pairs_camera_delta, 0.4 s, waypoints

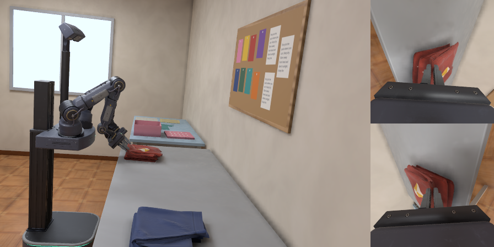R -405 178 2153, 67 65 36, -71 70 5, 7. L -421 150 2309, 70 72 2, 72 -70 -5, 7. Base. Camera 642, 10 -98 -16

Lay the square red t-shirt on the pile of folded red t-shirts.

R: position x=-3 y=+4 z=+0 rotation rx=+0.0 ry=+0.0 rz=-0.1 grip=+1 | L: position x=-4 y=+3 z=+0 rotation rx=-0.1 ry=+0.1 rz=-0.3
